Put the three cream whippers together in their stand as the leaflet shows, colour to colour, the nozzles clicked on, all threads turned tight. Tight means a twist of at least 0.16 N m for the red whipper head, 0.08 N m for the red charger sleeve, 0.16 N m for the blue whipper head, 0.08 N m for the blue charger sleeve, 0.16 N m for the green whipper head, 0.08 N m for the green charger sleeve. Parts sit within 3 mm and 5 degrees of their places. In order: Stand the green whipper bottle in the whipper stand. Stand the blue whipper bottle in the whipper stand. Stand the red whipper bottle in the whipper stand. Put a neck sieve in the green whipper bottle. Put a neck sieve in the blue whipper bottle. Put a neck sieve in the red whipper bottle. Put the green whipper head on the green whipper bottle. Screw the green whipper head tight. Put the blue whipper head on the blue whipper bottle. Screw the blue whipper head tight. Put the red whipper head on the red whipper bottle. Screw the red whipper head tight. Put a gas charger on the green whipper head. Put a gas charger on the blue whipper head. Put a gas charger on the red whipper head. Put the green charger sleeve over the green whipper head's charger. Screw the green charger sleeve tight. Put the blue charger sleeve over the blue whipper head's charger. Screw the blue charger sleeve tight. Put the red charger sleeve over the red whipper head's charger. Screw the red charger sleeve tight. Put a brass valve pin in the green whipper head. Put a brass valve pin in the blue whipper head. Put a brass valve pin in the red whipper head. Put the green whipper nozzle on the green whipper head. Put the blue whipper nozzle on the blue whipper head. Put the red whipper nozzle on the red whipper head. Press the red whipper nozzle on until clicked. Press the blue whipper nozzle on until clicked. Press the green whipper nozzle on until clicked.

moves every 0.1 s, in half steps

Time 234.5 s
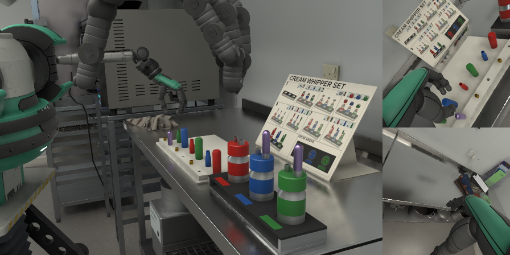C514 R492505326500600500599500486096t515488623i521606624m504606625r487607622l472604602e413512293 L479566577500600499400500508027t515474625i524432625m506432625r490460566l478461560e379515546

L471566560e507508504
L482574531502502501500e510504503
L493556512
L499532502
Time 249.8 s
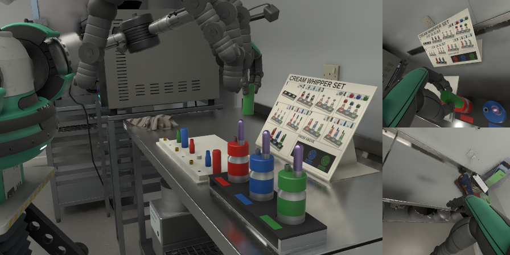C514 R492505326500600500599500486096t515488623i521606624m504606625r487607622l472604602e413511293 L534532471499600501445500416018t515469624i524436625m507436625r489457556l478459551e464495513

L542482388499486497500e544468380
L542482388498488499500e540484371
L541486390500488500500
L541488394501486498500
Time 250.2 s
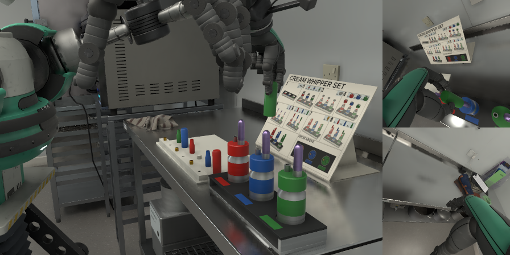C514 R492506326500600500599500486096t515488623i521606624m504606625r487607622l472604602e413512293 L542529448499600501453500411018t515469624i524436625m507436625r489457556l478459551e472491487

L538494400501484498500
L533506413498488499500
L526518428498494499500
L518530451
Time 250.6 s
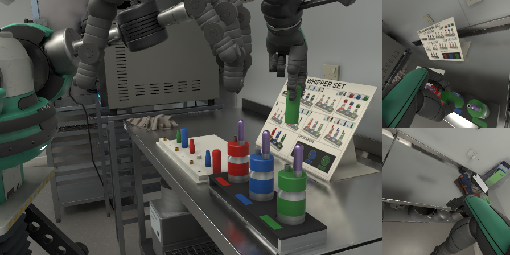C514 R492506326500600500599500486096t515488623i521606624m504606625r487607622l472604602e413512293 L549529430500600501461500408018t515469624i524436625m507436625r489457556l478459551e472495458

L509540475501500498500
L506538494
L503522502
hold
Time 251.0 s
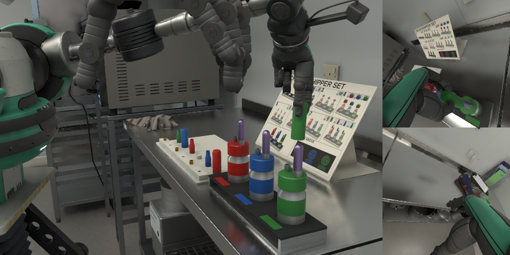C514 R492506326500600500599500486096t515488623i521606624m504606625r487607622l472604602e413512293 L550536427500600501461501408018t515469624i524436625m507436625r489457556l478459551e471499452

hold
hold
L500510500
L502520501498498499500t503476492m499512496
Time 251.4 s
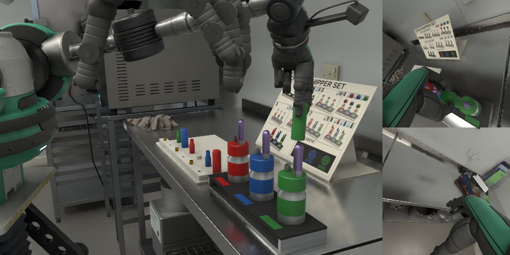C514 R492506326500600500599500486096t515488623i521606624m504606625r487607622l472604602e413512293 L550536427501600501461501408018t515469624i524436625m507436625r489457556l478459551e471499453

L502534501
L500540500
L500542500
L500540500
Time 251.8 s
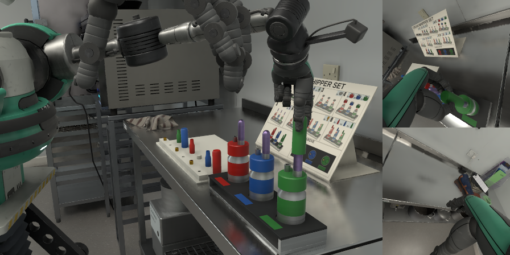C514 R492506326500600500599500486096t515488623i521606624m504606625r487607622l472604602e413512293 L551544427501600500462501408018t515469624i524436625m506436625r489457556l478459551e473502455

L500538500
L498532499
L500520500
hold
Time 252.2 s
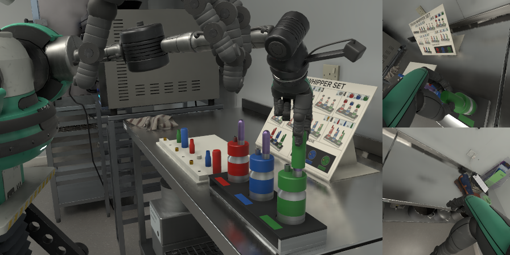C514 R492506326500600500599500486096t515488623i521606624m504606625r487607622l472604602e413512293 L551550427501600500462501408018t515469624i524436625m506436625r489457556l478459551e473505456

hold
hold
L499502502
L499506502e502496501
L499510502
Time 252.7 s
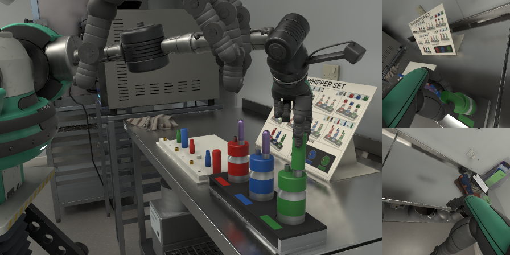C514 R492505326500600500599500486096t515488623i521606624m504606625r487607622l472604602e413512293 L551551427501600500462501408018t515469624i524436625m506436625r489457556l478459551e473505457

L499510502
L499512502
L500512500
L498510499
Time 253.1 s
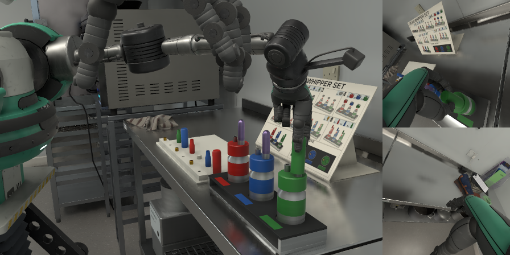C514 R492506326500600500599500486096t515488623i521606624m504606625r487607622l472604602e413511293 L551554427501600500462501408018t515469624i524436625m506436625r489457556l478459551e474506457

hold
L502500501
L502500501
hold
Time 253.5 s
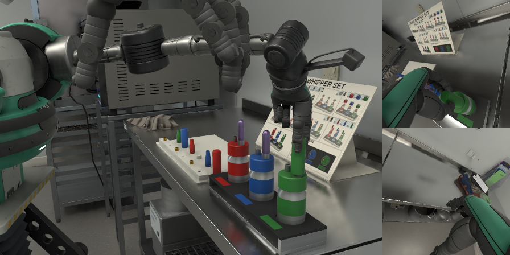C514 R492506326500600500599500486096t515488623i521606624m504606625r487607622l472604602e412511293 L550554427501600500462501408018t515470624i524436625m506436625r489457556l478459551e474506457

hold
L500500500
hold
L500500500500508500500
L500502500502528501500
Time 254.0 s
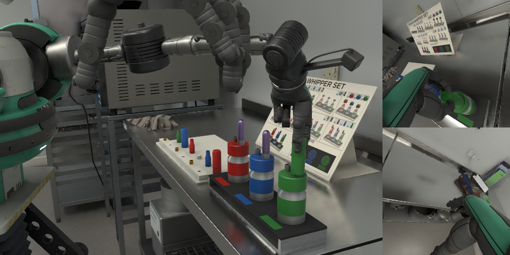C514 R492506326500600500599500486096t515488623i521606624m504606625r487607622l472604602e413511293 L550554427501600501459501409018t516470624i524436625m506436625r489457556l478459551e474506458

L500504500502556501500
L499508502499584502500e513498620
L499510502497604501500
L499508502497614501500
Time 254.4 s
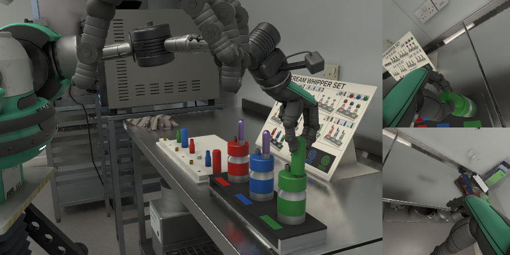C514 R492505326500600500599500486096t515488623i521606624m504606625r487607622l472604602e413512293 L550554427500600501415501448018t516470624i524436625m506436625r489457556l478459551e476505479

L499508502500616500500
L500510500500618500500e480514601
Re500498500 L500510500499616502500
L500508500499610502500
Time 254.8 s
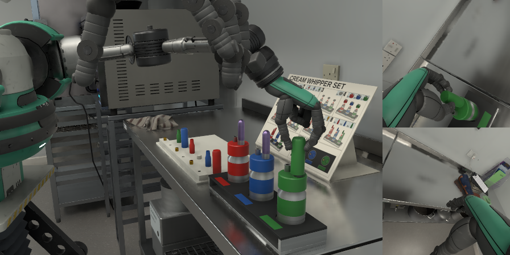C514 R492505326500600500599500486096t515488623i521606624m504606625r487607622l472604602e412511293 L549555427500600501403500524018t516470624i524436625m506436625r489457556l478459551e473507498

L501510503499606502500
L502508501500604500500t501476491i498513495
L502510501498602499500
L500508500497602501500
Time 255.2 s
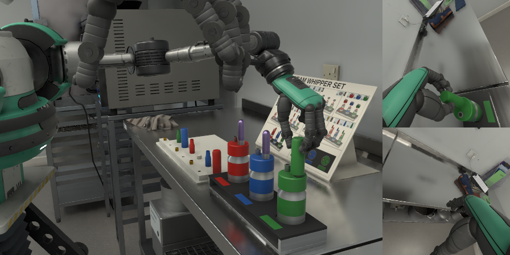C514 R492505326500600500599500486096t515488623i521606624m504606625r487607622l472604602e412511293 L550555427501600501441500581018t515470624i524437625m506436625r489457556l478459551e472514501

L501508503499604502500
L500508500499596502500
L501508498499580502500
L500508500500558500500
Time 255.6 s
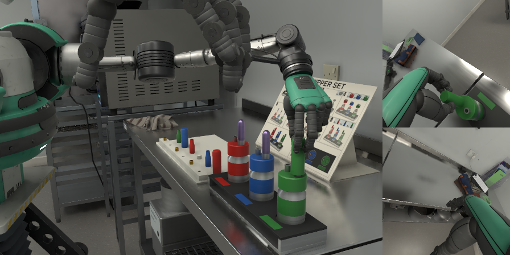C514 R492505326500600500599500486096t515488623i521606624m504606625r487607622l472604602e413511293 L550554427500600500498500600018t515470624i524437625m506436625r489457556l478459551e476515485

L498508499500532500500
hold
hold
hold
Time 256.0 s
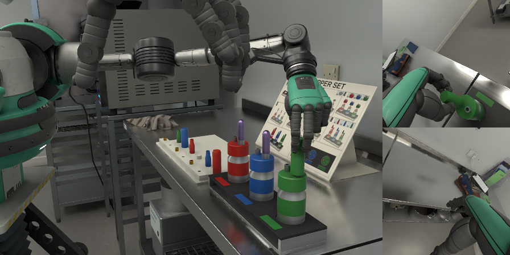C514 R492505326500600500599500486096t515488623i521606624m504606625r487607622l472604602e413511293 L550554427501600500506500600018t515470624i524437625m506436625r489457556l478459551e477513477

hold
Lt502479493i498510497m500509496
L500506500t501491498i499504499m500504499
Lt500501500i500499500m500499500
L500504500502496501500t500501500i500499500
L500502500502478501500t500501500i500498500m500498500
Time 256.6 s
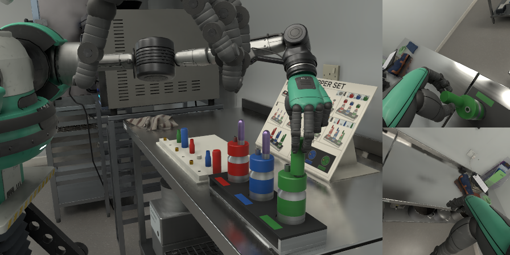C514 R492505326500600500599500486096t515488623i521606624m504606625r487607622l472604602e412511293 L550554427501600500506500600022t515472625i524436625m506435625r489457556l478459551e477513477

L502498501503454502500t500501500i500498500m500498500e493510578
L499496502501428503500t500504500i500495500m500495500
L498496499499408502500t501505499i500494500r500501502l500501501
L497498498498398499500r500502506l501502505e476484588
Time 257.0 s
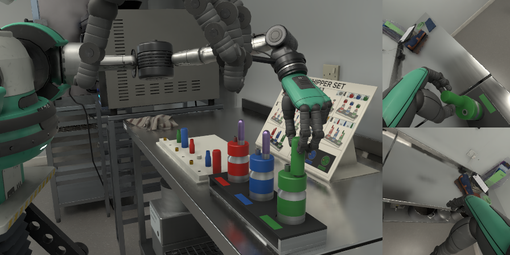C514 R492505326500600500599500486096t515488623i521606624m504606625r487607622l472604602e412511293 L550555427499600502462498593029t515475624i524431625m506431625r490457556l478459551e474515495

L497498496498396499500t500502500i499499500r500502504l500501504
L497498496498396499500r500501507l501501506
L497500496497396501500t500499500
L499498497500394500500t500499500r500501505l501501504
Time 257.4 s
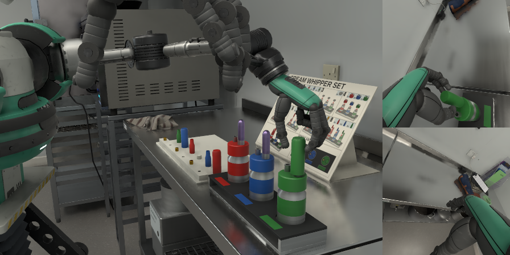C514 R492505326500600500599500486096t515488623i521606624m504606625r487607622l472604602e413511293 L549555427499600500411499545033t515477624i524430625m506430625r490459564l478461557e472509502

L499500497500388500500r500500502e513462448
L501498498500384500500
L501498498500384500500
L501498498502384501500
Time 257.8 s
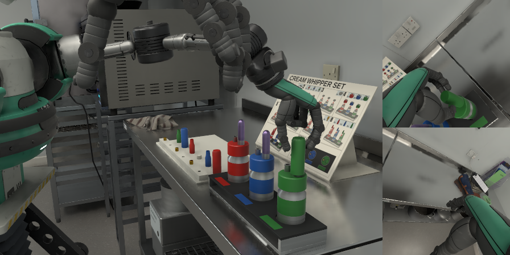C514 R492505326500600500599500486096t515488623i521606624m504606625r487607622l472604602e413512293 L550555427500600499404499470032t515477624i523430625m506430625r490459566l479461559e475503490

L499500497502384501500e509500372
L497500496502392501500
L497498498502408501500
L497500498501434503500
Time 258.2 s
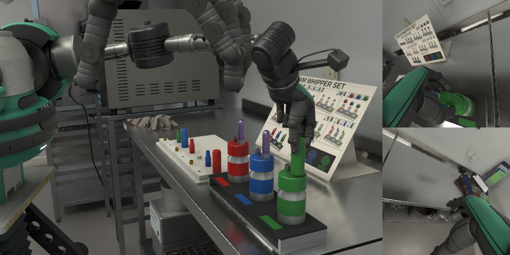C514 R492506326500600500599500486096t515488623i521606624m504606625r487607622l472604602e413511293 L551554427501600500448500414032t515477624i523430625m506430625r490459566l479461559e475505466

L496500500499466502500
hold
hold
hold
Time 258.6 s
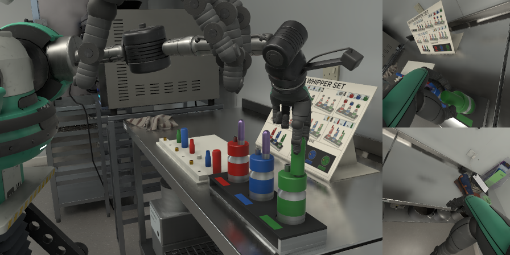C514 R492505326500600500599500486096t515488623i521606624m504606625r487607622l472604602e413511293 L550554427501600499462500408032t515477624i523430625m506430625r490459566l479461559e474506459

L500500500502500501500t500498500m500502500
L501500498503500502500t500496500i500503500m500504500
Lt500496500m500504500
Lt500496500i500503500m500504500
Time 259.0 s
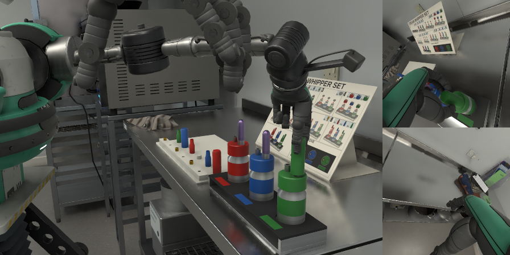C514 R492506326500600500599500486096t515488623i521606624m504606625r487607622l472604602e413511293 L550554427500600501462501408026t515474624i523432625m506433625r490459566l479461559e474506457

Lt500496500i500503500m500504500
L499500502500504500500t500496500i500503500m501500500
L499502502500522500500t500501500i500504500
L500504500500546500500t500496499i500501500m500503499
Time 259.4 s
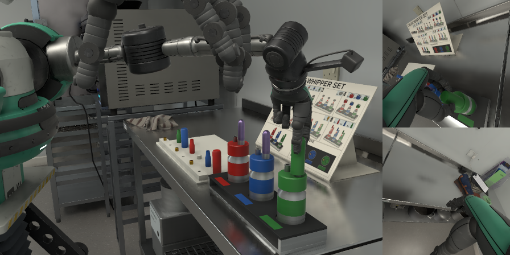C514 R492506326500600500599500486096t515488623i521606624m504606625r487607622l472604602e413511293 L550554427500600501457501410023t515472625i524434625m507434625r490459566l479461559e474506460

L499506502500574500500t501486496i499505498m499508497r500500498l500499498
L499508502499596502500t501481494i499506498m499510497r500500497l501500497
L498506503497608501500t501481494i499507498l501499497
L499504502497614501500t501480494i499508498m500509497r500500497l501499497
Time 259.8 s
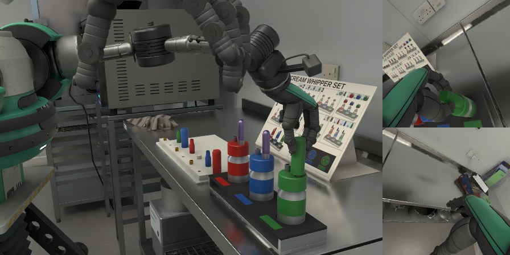C514 R492505326500600500599500486096t515488623i521606624m504606625r487607622l472604602e412511293 L550555427500600501413500450019t516469624i523435625m506436625r490459563l479461557e476505483

L499506502500614500500t501478492i499510497m500511496r500500497
L501506503500614500500t501477492l500500498
L502506501499612502500r500499497l500500498
L502504501497608501500l500500498e487528543
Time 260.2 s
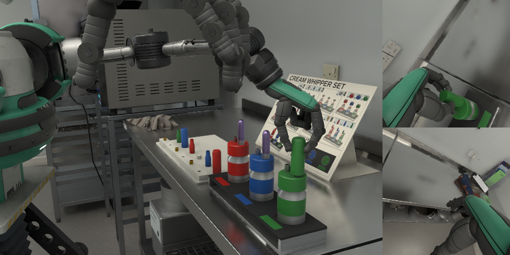C514 R492505326500600500599500486096t515488623i521606624m504606625r487607622l472604602e412511293 L549555427500600501404500526018t516469624i524435625m506436625r490459560l479460554e473509500

L502506501497604501500
L502506501497602501500t500478492i498510497r500499497l500499498
L502506501499602502500
L502504501500602500500
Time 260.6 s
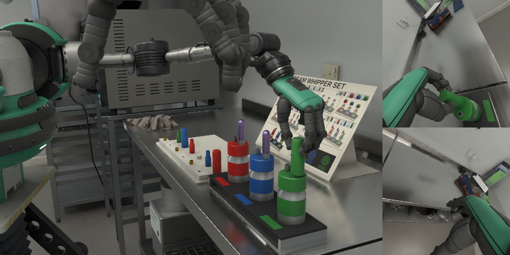C514 R492505326500600500599500486096t515488623i521606624m504606625r487607622l472604602e412511293 L550555427500600501443500582018t516469624i524435625m506435625r490458557l478459552e473515500

L503506499499598502500
L501506498499584502500
L499506497499568502500
L498504499499542502500
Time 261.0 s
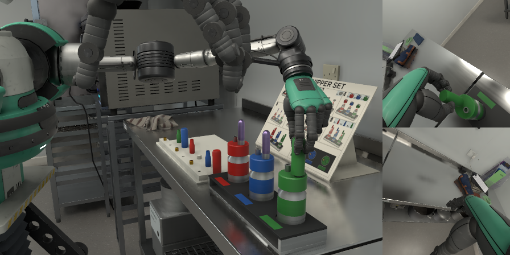C514 R492505326500600500599500486096t515488623i521606624m504606625r487607622l472604602e412511293 L550555427501600500498500600018t516469624i523435625m506436625r490458556l478459551e476515482

hold
L498504499502504501500
hold
hold
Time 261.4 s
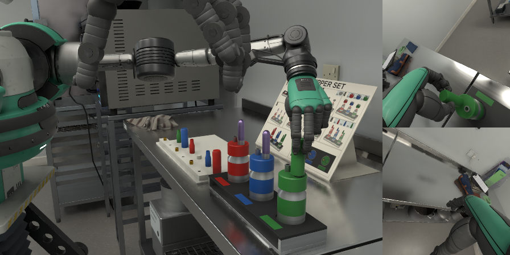C514 R492505326500600500599500486096t515488623i521606624m504606625r487607622l472604602e412511293 L550555427501600500507500600018t516469624i523435625m506435625r490458556l478459551e477513477

Lt500486496i499506499m500507498
Lt500498500i500501500m500501500
Lt500501500i500499500m500499500
L500504500501496503500t500501500i500498500m500498500
L500500500501478503500t500501500i500498500m500498500
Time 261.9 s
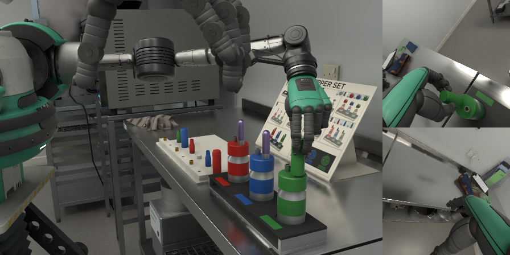C514 R492505326500600500599500486096t515488623i521606624m504606625r487607622l472604602e412511293 L550555427501600500506500600022t516471624i524434625m506434625r490458556l478459551e477514477

L500494500501454503500t500502500i500497500m500497500e495512582
L499492502502428501500t500503500i500497500m500497500
L497496501500410500500t500502499
L495498497498402499500t500503500i500500499r500501502l500500502
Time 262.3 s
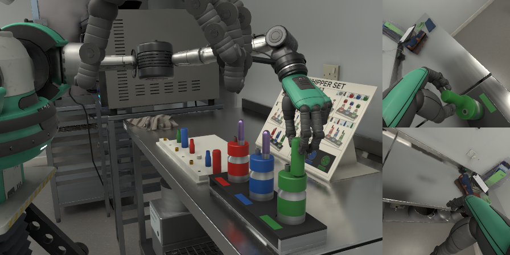C514 R492505326500600500599500486096t515488623i521606624m504606625r487607622l472604602e413511293 L550555428500600502463498593028t516474624i524431625m506431625r490458556l478459551e474515495

L496498495497402501500i500501500r500500504l500501503e482472557
L496498495497400501500i500500501r500501503
L497498496499398502500i500499501m500499500r500501506l501502505
L499498497500394500500l501501504
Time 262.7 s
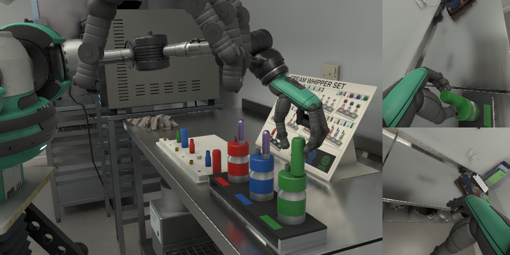C514 R492505326500600500599500486096t515488623i521606624m504606625r487607622l472604602e413512293 L549555427499600500413499549031t516476624i524431626m506430625r490459561l478460555e472509503

L502498497500390500500r500501505l501501504
L501500498500386500500r500500502e518474430
Re500500500 L499500497500384500500t499500500r500500502l500500502
L501500498502384501500
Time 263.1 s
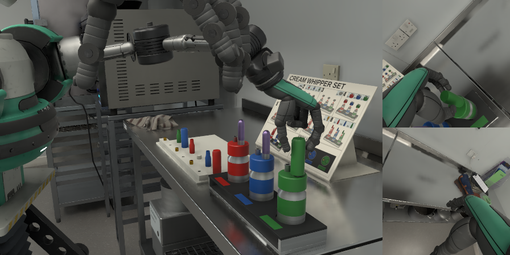C514 R492506326500600500599500486096t515488623i521606624m504606625r487607622l472604602e413512293 L550555427499600499403499474031t515476624i524430625m506430625r490460565l479461559e475504491

L501494498502384501500
L497502498501388503500
L495500497502404501500
L497502498502428501500
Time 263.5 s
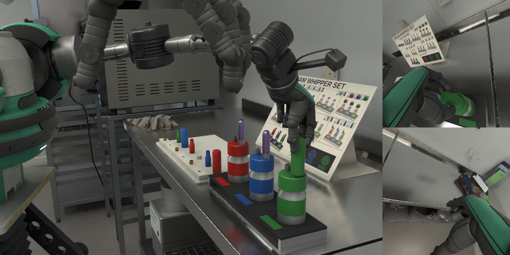C514 R492506326500600500599500486096t515488623i521606624m504606625r487607622l472604602e413512293 L550554427501600499446500416031t515476624i524430625m506430625r490460566l478461560e476505467

L497502498501460503500
hold
L497500501
L499500502500500500500
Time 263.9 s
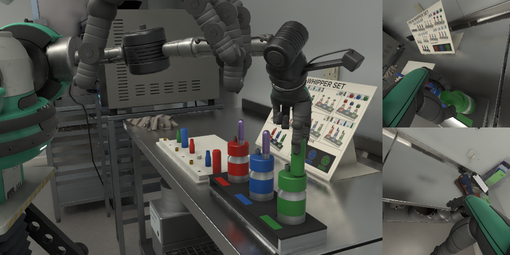C514 R492506326500600500599500486096t515488623i521606624m504606625r487607622l472604602e413512293 L550554427501600500462500408031t515476624i524430625m506430625r490460566l478461560e474507458

L499500502t500499500i500501500m501501500
Lt500495500i500505500m501505500
L500498500502502501500
Lt500495500i500505500m500505500
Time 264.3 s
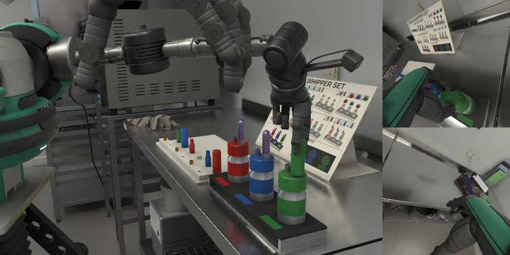C514 R492506326500600500599500486096t515488623i521606624m504606625r487607622l472604602e413512293 L550554427500600500462500408024t515473624i524434626m507433625r490460566l478461560e474507458

Lt500495500m500505500
Lt501500500i500501500m500505500
Lt501493498i499504499m500503499
L500502500500514500500t502484495i499509498m499506497r500500497l501500498
L500506500500536500500t502480494i499510497m499507496e511490563
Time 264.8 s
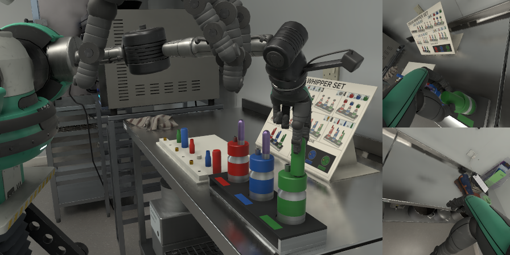C514 R492506326500600500599500486096t515488623i521606624m504606625r487607622l472604602e413512293 L550554427500600501458501409021t515471624i524435626m507436625r490460566l479461559e474507459

L499506502500568500500t501481494i499510497m499508496r500500497l501500497
L499508502500594500500t501481494i498511497m500509497r500500497l501500497
L499508502498610499500t501479493i498511497m500509497r500500497e499492632
Re498498499 L499508502497614501500t501476492i498513496m500511496r500500497l500500498e489496622
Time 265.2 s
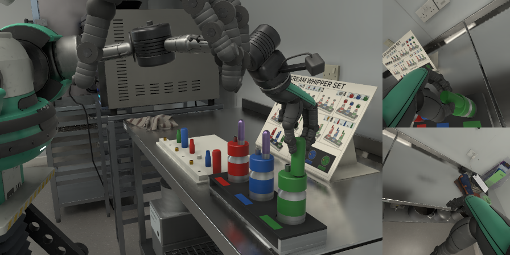C514 R492505326500600500599500486096t515488623i521606624m504606625r487607622l472604602e413512293 L550555427501600501416501446019t515470624i524436626m506436625r490460562l479461556e476504482

L499510502499616502500t502475491r500500497l500500498e484504608
L500508500499616502500l500500498
L499510502499614502500t501475491r500499497l500499498
L499510502500610500500t501476491i498514495l500499498
